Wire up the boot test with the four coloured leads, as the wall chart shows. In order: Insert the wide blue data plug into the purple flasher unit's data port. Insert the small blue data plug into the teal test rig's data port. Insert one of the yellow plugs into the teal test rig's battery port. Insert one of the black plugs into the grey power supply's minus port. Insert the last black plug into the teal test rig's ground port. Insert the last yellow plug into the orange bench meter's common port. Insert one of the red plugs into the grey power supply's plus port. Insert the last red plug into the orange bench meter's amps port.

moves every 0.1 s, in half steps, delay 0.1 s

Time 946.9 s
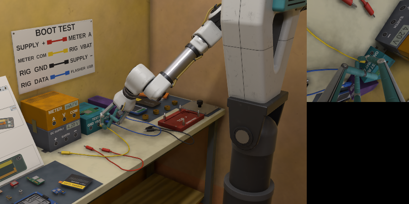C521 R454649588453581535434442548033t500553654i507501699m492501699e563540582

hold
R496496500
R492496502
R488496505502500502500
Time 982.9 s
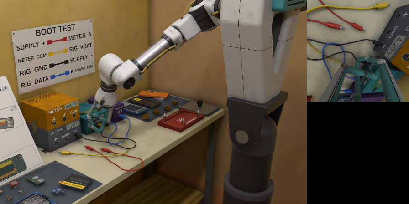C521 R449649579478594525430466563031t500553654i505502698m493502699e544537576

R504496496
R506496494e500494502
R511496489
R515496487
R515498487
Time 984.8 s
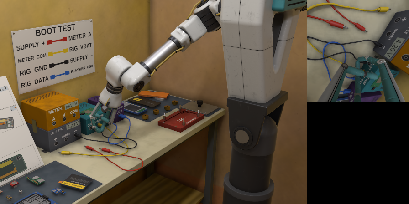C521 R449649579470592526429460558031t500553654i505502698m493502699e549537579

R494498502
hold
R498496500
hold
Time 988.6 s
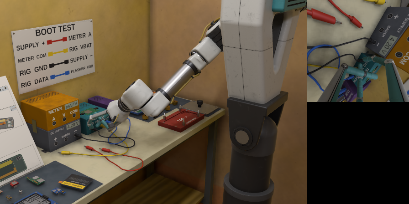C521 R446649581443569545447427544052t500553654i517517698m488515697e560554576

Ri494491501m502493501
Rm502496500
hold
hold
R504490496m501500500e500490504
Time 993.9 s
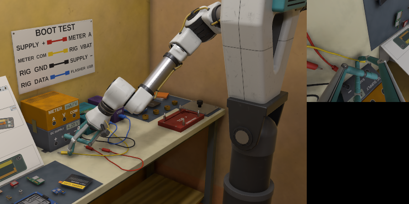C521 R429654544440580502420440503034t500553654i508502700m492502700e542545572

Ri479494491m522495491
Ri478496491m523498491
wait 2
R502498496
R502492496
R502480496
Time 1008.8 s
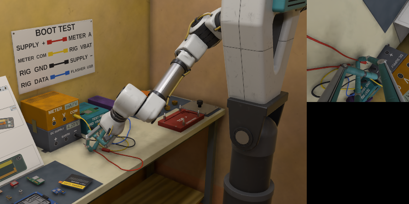C521 R447654551452580535435440548033t500553654i506504700m494504699e545550571

R500470498
R502470498
R502478498
R500486498
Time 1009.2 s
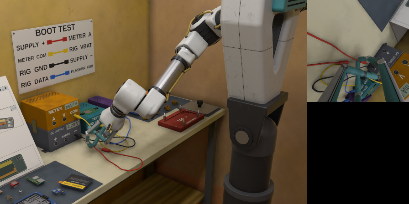C521 R447650551452580535435440548033t500553654i506504700m494504699e546548573

hold
hold
hold
R498490494
R494484492498500498500e492484502
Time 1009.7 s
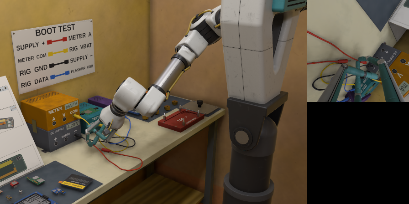C521 R447649551452580535435440548033t500553654i506504700m494504699e546548573

R485472485496500494500e482472503
R475464477493500490500
R458468466491500488500
R444476459491500486500
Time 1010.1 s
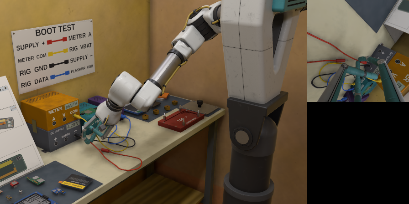C521 R444645548454583533433444549033t500553654i506504700m494504699e543544573

R434494455491498486500e432486462
R428506460491498486500e429492454
R435516475491500488500e440498455
R444520493494500492500e456504462
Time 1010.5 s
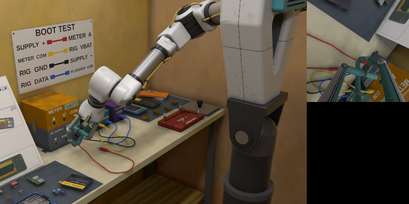C521 R433645541461588528429452551033t500553654i506504700m494504699e532542567

R462520504
R476514507498500498500
R490506507
hold
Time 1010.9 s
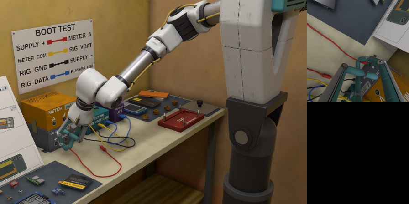C521 R427648542464590526428456553033t500553654i506504700m494504699e526542562

R500500498
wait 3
R500498498
R498498500
R494498502
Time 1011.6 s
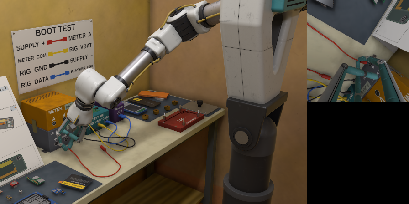C521 R427648542464590526428456553033t500553654i506504700m494504699e526543561

R490498505500500498500
R488498507
R486498507
R488498509
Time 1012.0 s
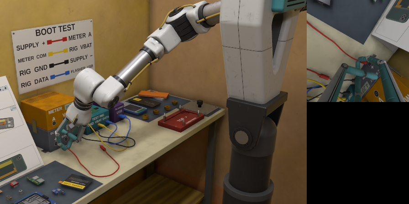C521 R425649543464590525427456553033t500553654i506504700m494504699e525543561

R488498507
R492498504
R494496502
hold
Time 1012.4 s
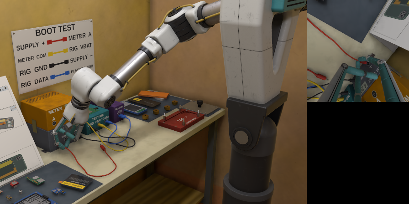C521 R423649545465590525427457553033t500553654i506504700m494504699e524543560

hold
hold
R496498500
R494500502
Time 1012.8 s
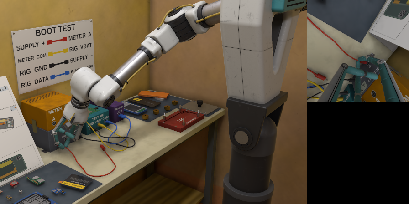C521 R423649545465590525427457553033t500553654i506504700m494503699e524543560

R490500505504500504500
R488498507506500508500
R488498507513500517500
R486498509519500525500e512524499
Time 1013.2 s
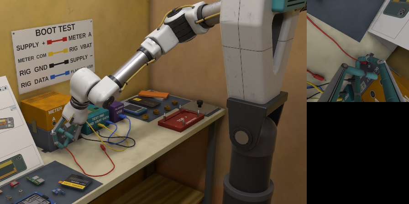C521 R422649546463589527428455552032t500553654i506502699m494502699e524543559

R487498511524500531500
R485496511524500531500
R486496509519500527500
R486494509515500521500i495506500m505506500
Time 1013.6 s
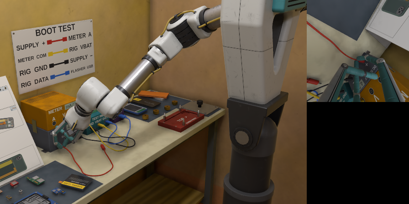C521 R420649547451580536436439547032t500553654i506497698m493497698e526548559

Ri493513499m509513500
R488494509m509513501
R492496504m509513501
R496496502i492513500m510512501
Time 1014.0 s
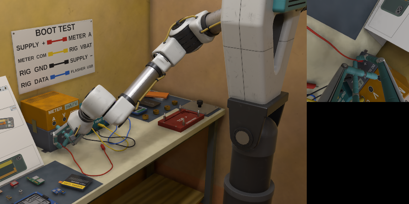C521 R419648548445573540441432543035t500553654i507496697m492494697e528552558

R500498500i490512500m511512501
R504500498
R506500496502500502500
R506500496
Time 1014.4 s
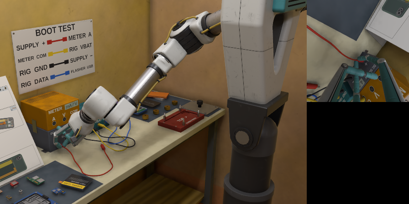C521 R420649547445573540441431543033t500553654i508501699m492499699e529552559

R504498496
R502498498
Re496494500
hold
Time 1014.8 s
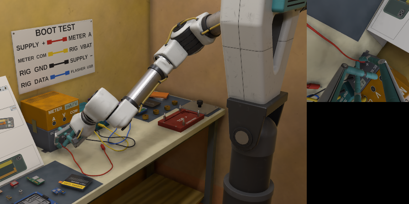C521 R421649547444572541441431542035t500553654i508506700m493503701e529553559

hold
hold
Ri507500499m496502500
Ri510500498m494503500
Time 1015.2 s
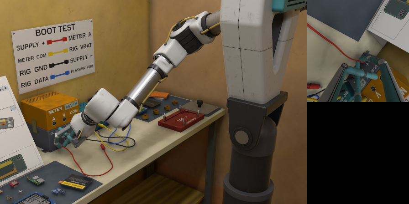C521 R421650546444572541441431542035t500553654i508506700m493504701e529552559

Ri511500498m493504500
Ri504501500m494504501
Ri497501501m500501500
Ri494500501m503499499
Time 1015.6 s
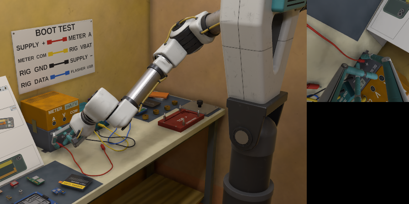C521 R421649547444572541441431542046t500553654i517507698m486508701e529552559

hold
hold
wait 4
R502496498
hold
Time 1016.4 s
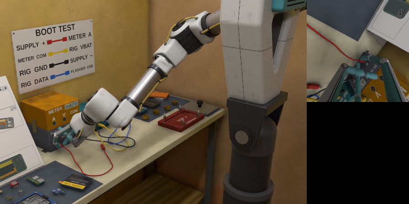C521 R421649547444572541441431542041t500553654i512506699m489506700e529552559

hold
hold
R504492494
R508482492
R521468487500504500500
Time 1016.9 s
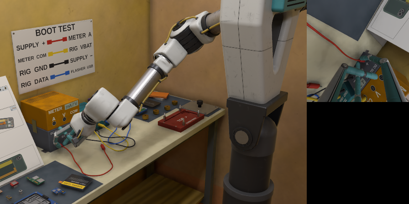C521 R421649547444572541441431542041t500553654i512506699m489506700e529552559

R537460484498510498500
R557462483496520498500
R573468484496530496500e515496515
R583478486496538494500e515504509
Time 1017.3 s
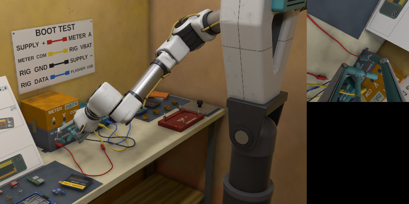C521 R427644545447573543443432546040t500553654i512506699m489506700e531550562

R590484489494544494500e512510503
R590492491494546494500e516518501
R590498493494546494500e518522499
R582502494494544494500e516524497
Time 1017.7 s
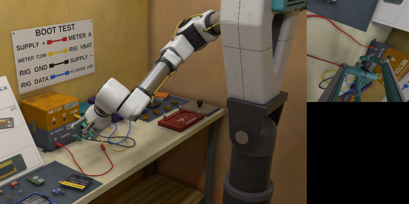C521 R442641544460576551454435561040t500553654i512506699m489506700e534552563

R572502494494540494500
R554502495496532494500
R536500498498524496500
R520500497
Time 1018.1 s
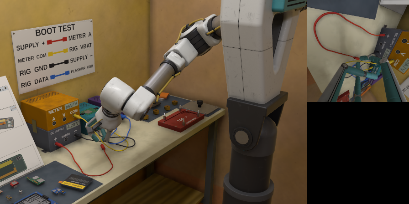C521 R456642544475579556468439573040t500553654i512506699m489506700e537556563

hold
hold
hold
R500502498
R500508498
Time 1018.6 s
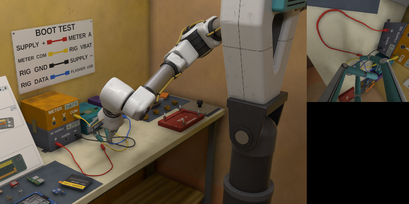C521 R459642544479580556472440575040t500553654i512506699m489506700e537557562

R502518498
R502528498500498500500
R502542498e504512494
R502550500500496498500
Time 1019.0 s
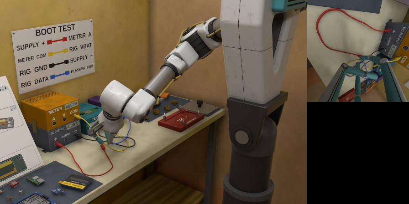C521 R459645544479580557472440575040t500553654i512506699m489506700e537558562

R496546508
R493536518
R487522529
R488510531
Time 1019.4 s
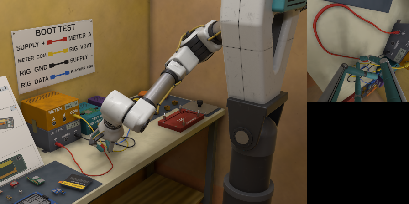C521 R458653545479580556470440574040t500553654i512506699m489506700e537561560

R489502527
R493498518
hold
R498498502m499501499
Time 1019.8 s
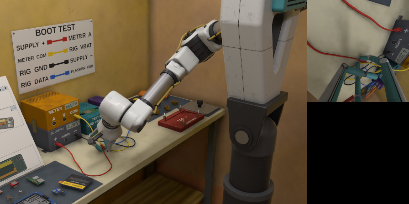C521 R457654550479580556470440574040t500553654i512506699m489506700e538560561

hold
hold
hold
Ri491495499m509495499
hold
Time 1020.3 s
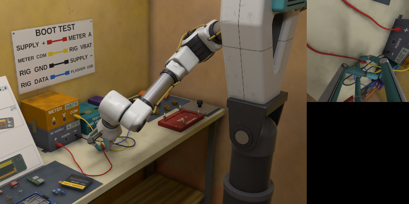C521 R456655551479580556470440574041t500553654i512506699m488507699e538560561

Ri490495498
Ri487493496m508496498
Ri484491494m512495497
Ri483490493m516493495
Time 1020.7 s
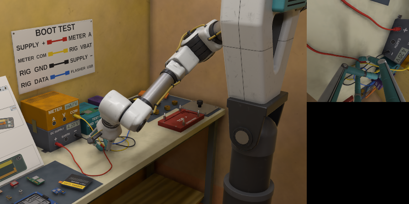C521 R456654551478580556470440574034t500553654i507504700m493503699e538560561

Ri481490491m518494493
R502502496498500500500i481492491m521494491
R502502496i480494491m522496491
Ri479495491m523497491
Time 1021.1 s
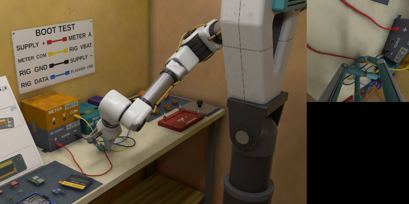C521 R456654551478580556470440574031t500553654i506501699m493501699e538560561

Ri478496491m524499491
hold
hold
R502496498
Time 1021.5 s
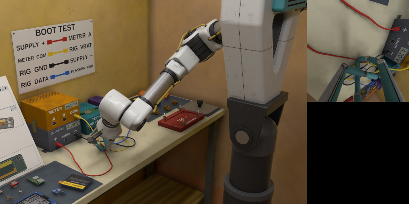C521 R456654551478580556470440575031t500553654i506502699m494502699e538560561

R502490498
R502480498e496486508
R500472498
R500470498
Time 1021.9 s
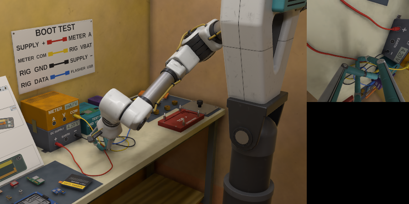C521 R456653551478580555470441575031t500553654i506502699m494502699e539559562

R500476498
hold
hold
R500496496
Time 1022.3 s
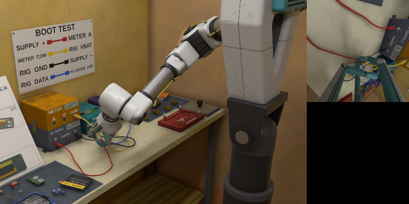C521 R456649551478580555470441575031t500553654i506502699m494502699e538557563

hold
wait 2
R498498492500496500500
R493498486500492500500
R485496475498484498500
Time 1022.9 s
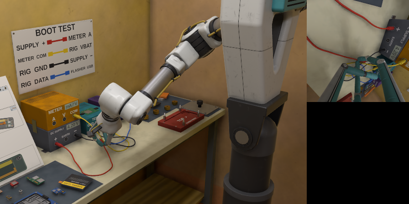C521 R456649550478580555470441574031t500553654i506502699m494502699e538557563

R476494463496476496500
R465488452494470496500e482482499
R457480448494466496500e478476499
R452462456494466496500e478464507
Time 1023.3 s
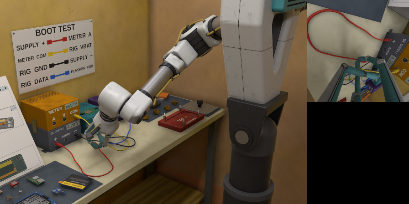C521 R451648544472582550458443571031t500553654i506502699m494502699e537556563

R452446468494466494500
R453432480494466494500
R455428488494466494500
R454428492492466496500e495440526
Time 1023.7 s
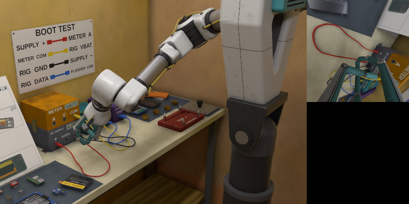C521 R442640538465585540443447563031t500553654i506502699m494502699e533549564

R452432499494468496500
R450446509494474496500
R453466515496480498500
R463482516498488498500
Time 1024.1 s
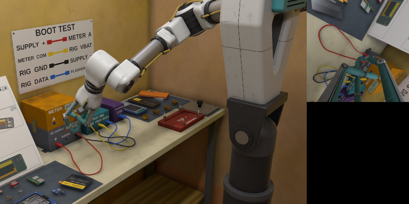C521 R434629538461587530431451553031t500553654i506502699m494502699e532540568

R475494513
hold
hold
hold
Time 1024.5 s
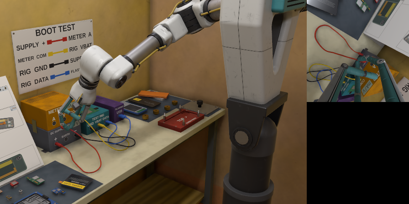C521 R429628540460587528429451551031t500553654i506502699m494502699e531538568

hold
R500498498502500502500
R498498498502502504500
R494500500504504506500
R492500502507506510500
R488500505509508510500
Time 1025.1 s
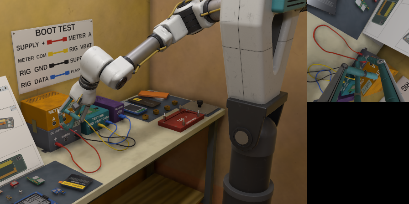C521 R429628541459586530430450551031t500553654i506502699m494502699e531538568

R484500509506506508500e491506490
R481500511504504506500e490498493
R481498513e492498494
R483498511
